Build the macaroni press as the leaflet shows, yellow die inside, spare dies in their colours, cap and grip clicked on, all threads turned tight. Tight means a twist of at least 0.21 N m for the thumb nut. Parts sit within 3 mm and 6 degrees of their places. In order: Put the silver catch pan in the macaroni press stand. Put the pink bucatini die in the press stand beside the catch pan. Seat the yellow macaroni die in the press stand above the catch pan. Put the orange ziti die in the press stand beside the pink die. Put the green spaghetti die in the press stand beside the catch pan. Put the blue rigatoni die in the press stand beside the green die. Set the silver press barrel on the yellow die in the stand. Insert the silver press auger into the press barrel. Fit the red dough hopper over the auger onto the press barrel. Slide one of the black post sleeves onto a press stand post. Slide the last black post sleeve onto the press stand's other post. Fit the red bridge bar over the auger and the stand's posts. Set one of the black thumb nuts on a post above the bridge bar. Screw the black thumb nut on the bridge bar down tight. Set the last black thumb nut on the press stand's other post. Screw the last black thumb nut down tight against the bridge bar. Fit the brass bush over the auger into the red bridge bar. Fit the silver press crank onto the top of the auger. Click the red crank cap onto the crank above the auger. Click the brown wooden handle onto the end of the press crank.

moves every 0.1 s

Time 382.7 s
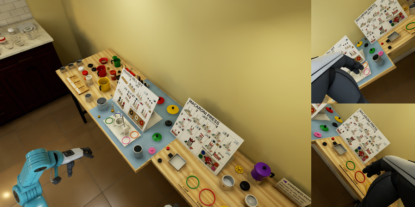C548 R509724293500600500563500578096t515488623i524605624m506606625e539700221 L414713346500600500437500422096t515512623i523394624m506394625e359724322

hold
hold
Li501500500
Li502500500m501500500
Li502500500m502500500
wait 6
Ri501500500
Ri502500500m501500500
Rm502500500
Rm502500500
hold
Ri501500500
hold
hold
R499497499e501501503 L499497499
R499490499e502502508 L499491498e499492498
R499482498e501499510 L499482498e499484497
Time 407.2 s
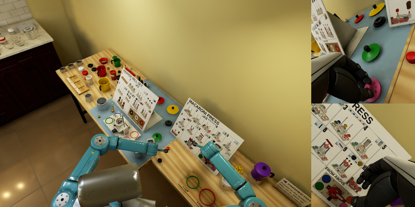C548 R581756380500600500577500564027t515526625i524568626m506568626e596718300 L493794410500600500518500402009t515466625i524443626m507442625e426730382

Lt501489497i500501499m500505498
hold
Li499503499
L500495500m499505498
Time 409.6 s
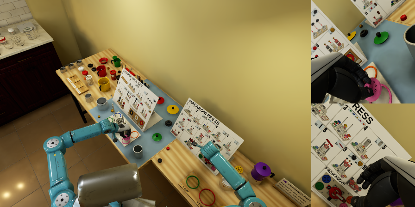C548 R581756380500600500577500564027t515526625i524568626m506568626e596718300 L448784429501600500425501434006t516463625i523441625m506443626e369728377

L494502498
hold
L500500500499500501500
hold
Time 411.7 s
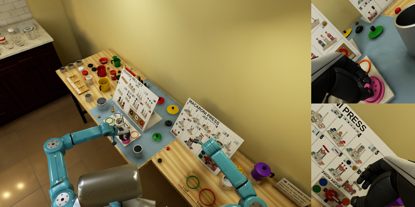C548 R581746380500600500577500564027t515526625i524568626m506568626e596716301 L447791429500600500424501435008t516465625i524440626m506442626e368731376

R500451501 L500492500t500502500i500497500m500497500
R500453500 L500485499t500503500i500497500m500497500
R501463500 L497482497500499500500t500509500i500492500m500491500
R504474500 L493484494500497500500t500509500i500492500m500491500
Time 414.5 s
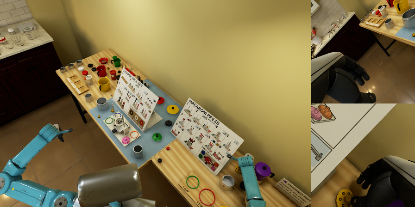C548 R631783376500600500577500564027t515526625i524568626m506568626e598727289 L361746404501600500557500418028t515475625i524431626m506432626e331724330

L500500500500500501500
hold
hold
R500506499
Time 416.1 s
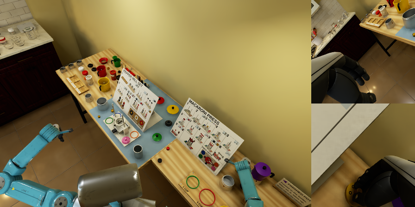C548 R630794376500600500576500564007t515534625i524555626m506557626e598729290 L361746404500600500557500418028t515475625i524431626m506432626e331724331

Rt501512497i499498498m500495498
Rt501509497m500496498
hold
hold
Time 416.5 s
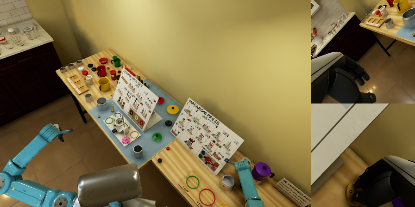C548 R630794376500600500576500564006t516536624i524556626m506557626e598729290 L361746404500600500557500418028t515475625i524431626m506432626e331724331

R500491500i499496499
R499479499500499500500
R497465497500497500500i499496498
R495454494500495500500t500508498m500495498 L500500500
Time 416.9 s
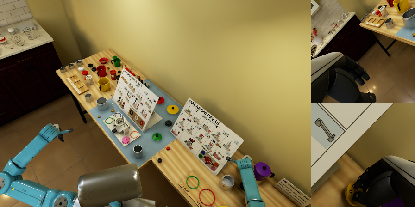C548 R630784375500600500575500566006t516536624i524556625m506557626e598728287 L361746404500600500557500418028t515475625i524431626m506432626e331724331

R494447492500494500500
R493445491499492500500t500509498i499496499
R492445490499491500500t501510497i499495499
R492445489500491500500m500494497
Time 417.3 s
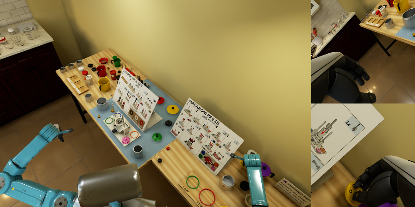C548 R627761371500600500567500575005t516536624i524556626m506557626e598726282 L361746404500600500557500418028t515475625i524431626m506432626e331724331

R491447489500490500500
R491451490500491500500i498495498
R493461492499493500500
R495473495499495500500
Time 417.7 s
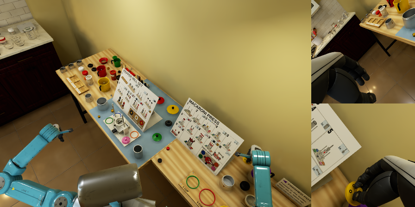C548 R623742367500600500557500582005t516536624i524556626m507557625e598724282 L361746404500600500557500418028t515475625i524431626m506432626e331724331

R498486498
R500496499500499500500
hold
R500500500
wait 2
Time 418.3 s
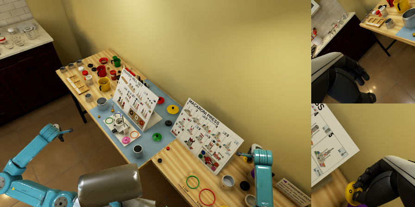C548 R623740367500600500556500583005t516536624i524556626m507557625e598724282 L361746404500600500557500418028t515475625i524431626m506432626e331724331

B501504499
B503508497
B504512496
B505516495
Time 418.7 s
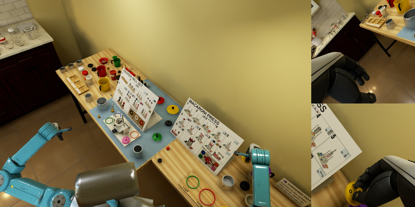C548 R620740367500600500557500582005t516536624i524556626m507557625e595724283 L359746406500600500556500417028t515475625i524431626m506432626e329724333

B507520493
B509523491
B510527490
B511531489
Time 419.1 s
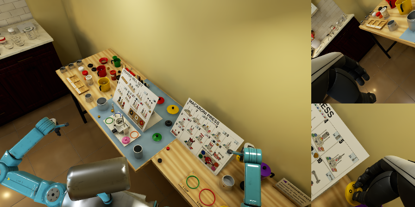C548 R613740368500600500559500581005t516536624i524556626m507557625e586724285 L353746415500600500554500416028t515475625i524431626m506432626e321724342

B512534488
B513537487
B515541486
B516544485
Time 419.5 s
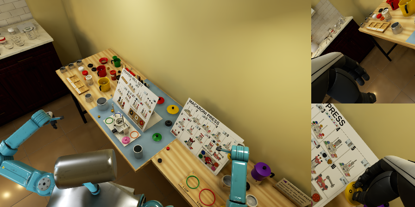C548 R601740371500600500562500578005t516536624i524556626m507557625e571724289 L343746428500600500551500414028t515475625i524431626m506432626e309724356

B517547483
B519550482
B520553481
B520555481
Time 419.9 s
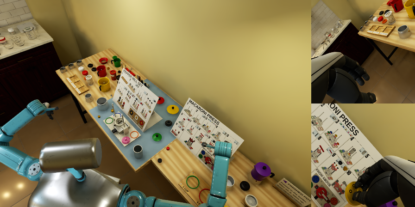C548 R585740376500600500566500575005t516536624i524556626m507557625e552724295 L331746447500600500546500411028t515475625i524431626m506432626e293724376

B521557480
B522560479
B523562478
B524564477
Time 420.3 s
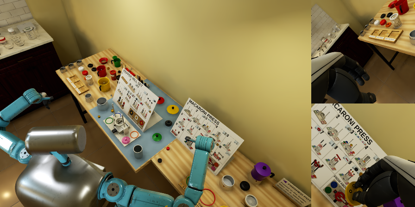C548 R567740382500600500571500570005t516536624i524556626m507557625e529724303 L318746470500600500540500408028t515475625i524431626m506432626e276724401

B525565477
B525566477
B525568476
B526569476
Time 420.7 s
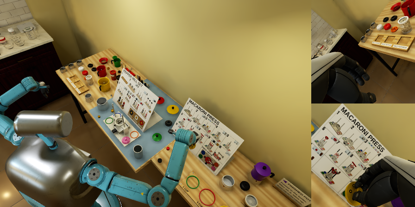C548 R547740390500600500576500565005t516536624i524556626m507557625e504724314 L305746496500600500533500406028t515475625i524431626m506432626e259724430

Rt499510497i499496499 B526569475
B526570475
B526570475
B526570475
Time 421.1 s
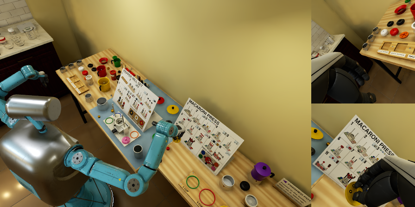C548 R528740400500600500581500559006t515536624i524556626m507557625e478724328 L294746524500600500526500403028t515475625i524431626m506432626e243724462

B526570475
B527570476
B526569476
B526568476
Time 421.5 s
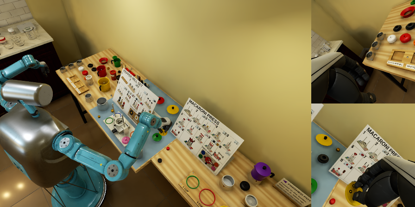C548 R509740412500600500585500553006t515536624i524556626m507557625e454724344 L285746553500600500518500402028t515475625i524431626m506432626e229724495

B525567476
B525566476
B524565477
B523563478
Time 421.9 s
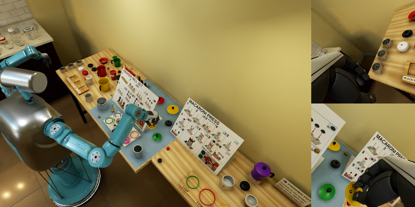C548 R492740424500600500589500546006t515536624i524556626m507557625e432724360 L279746581500600500511500401028t515475625i524431626m506432626e219724527

B523561479
B522559479
B521557480
B520555481
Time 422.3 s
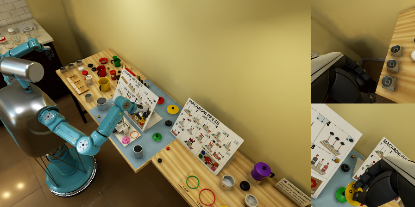C548 R478740436500600500591500541006t515536624i524556626m507557625e414724376 L275746606500600500505500400028t515475625i524431626m506432626e212724557

B519552482
B518549482
B517546483
B516543485
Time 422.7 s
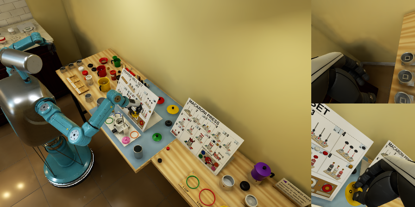C548 R466740447500600500593500536006t515536624i524556626m507557625e399724391 L273746627500600500500500400028t515475625i524431626m506432626e207724582

B514540486
B513536487
Rt501510497m499494497 B512533488
B511529490
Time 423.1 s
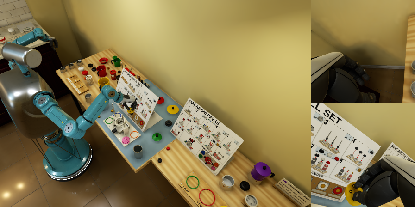C548 R459740455500600500595500532005t516536624i524556626m507557625e389724402 L272746642500600500496500400028t515475625i524431626m506432626e205724600

B509526491
B508522493
B506518494
B505514495
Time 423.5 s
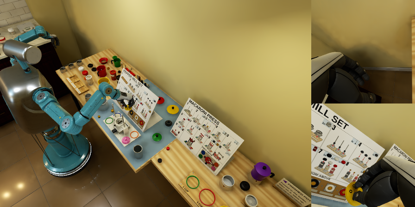C548 R454740460500600500595500530005t516536624i524556626m506557625e383724409 L272746651500600500494500400028t515475625i524431626m506432626e203724612

B504510496
B502506498
hold
hold
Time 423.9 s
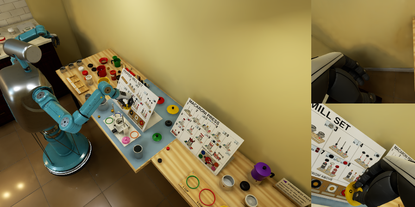C548 R453740461500600500595500530005t516536624i524556626m506557625e381724411 L272746653500600500493500400028t515475625i524431626m506432626e203724615

hold
hold
hold
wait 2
R495508499500497500500
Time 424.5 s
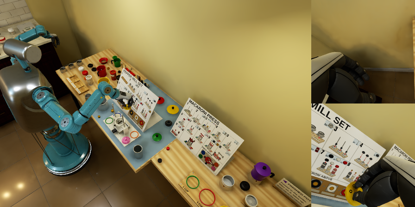C548 R453740461500600500595500530005t516536624i524556626m506557625e381724411 L272746653500600500493500400028t515475625i524431626m506432626e203724615

R489517497500493500500
R481529494500487500500
R476537492500483500500
R473542491500482501500
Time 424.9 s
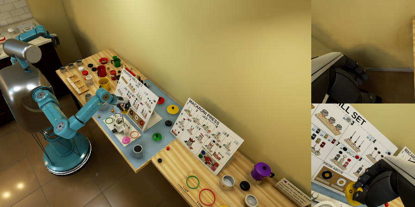C548 R446751459501600499589500545005t516536624i524556626m506557625e373727403 L272746653500600500493500400028t515475625i524431626m506432626e203724615

R473541492501482501500
R478532494501485500500t500510497i499495498m500495498
R485522495500490500500e486508491
R492512497500495501500e493505496
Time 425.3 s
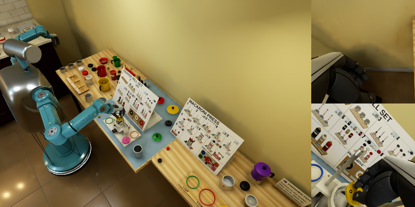C548 R437764456501600500578500563005t516536624i524556626m506557625e363730397 L272746653500600500493500400028t515475625i524431626m506432626e203724615

hold
hold
R501500500500500500500
hold
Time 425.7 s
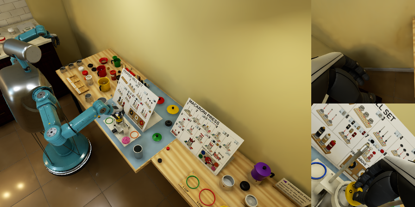C548 R436766456500600500577500564005t516536624i524556626m507557625e363730397 L272746653500600500493500400028t515475625i524431626m506432626e203724615

hold
R501506500
R501512501
R501513501
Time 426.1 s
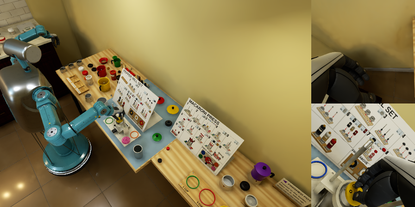C548 R437769456500600500577500564005t516536624i524556626m507557625e363730397 L272746653500600500493500400028t515475625i524431626m506432626e203724615

R500511500
R500509500
R500507500
R500505500
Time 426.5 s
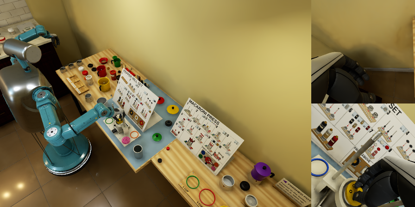C548 R437772456500600500577500564005t516536624i524556626m507557625e362730396 L272746653500600500493500400028t515475625i524431626m506432626e203724615

R500506500
R500506500
R500506500
R500504500
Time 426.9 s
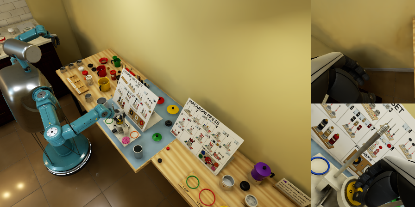C548 R437775456500600500577500564005t516536624i524556626m507557625e362730396 L272746653500600500493500400028t515475625i524431626m506432626e203724615

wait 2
Rt500505499i500498499m500497499
Rt500499500i500500501m500499500
Ri500501500m500501500
Rt500499500i500502500m500502500
Rt500498500i500502499m500503500
Rt500497500i500503500m500503500
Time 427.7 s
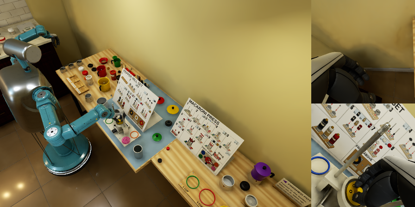C548 R437775456500600500577500564010t516534625i524558626m507559626e362730396 L272746653500600500493500400028t515475625i524431626m506432626e203724615

Rt500492500i499510500m500509500
Ri499510500m500509500
hold
Ri500503500m500502500
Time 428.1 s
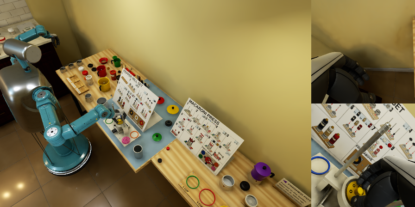C548 R437775456500600500577500564026t515526625i523567626m507568626e362730396 L272746653500600500493500400028t515475625i524431626m506432626e203724615

hold
hold
R500495500
R500485500
R500472500
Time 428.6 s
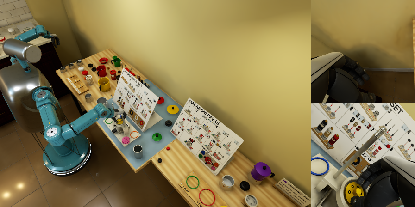C548 R437772456500600500577500564027t515526625i524568626m507568626e362730396 L272746653500600500493500400028t515475625i524431626m506432626e203724615

R500458500
R499449502e510498506
R497445504e514497509
R493446510e518496512
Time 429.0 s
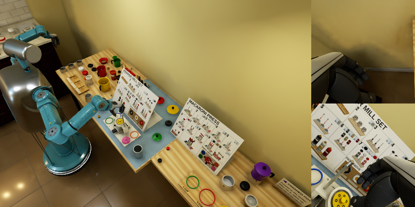C548 R436752457500600500577500564027t515526625i524568626m507568626e366729398 L272746653500600500493500400028t515475625i524431626m506432626e203724615

R488448517
R482455526
R477464534
R473473540
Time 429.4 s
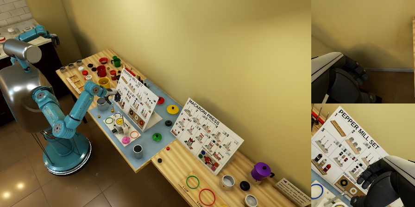C548 R429733467500600500577500564027t515526625i524568626m507568626e374726404 L272746653500600500493500400028t515475625i524431626m506432626e203724615

R470481544
R468489546
R467495547
R467500547
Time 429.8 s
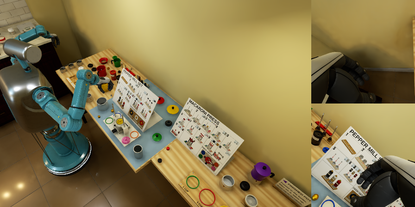C548 R416728486500600500577500564027t515526625i524568626m507568626e382721413 L272746653500600500493500400028t515475625i524431626m506432626e203724615

R468503547e518487527
R468506547e518485530
R467508546e518486533
R467511546e518487539
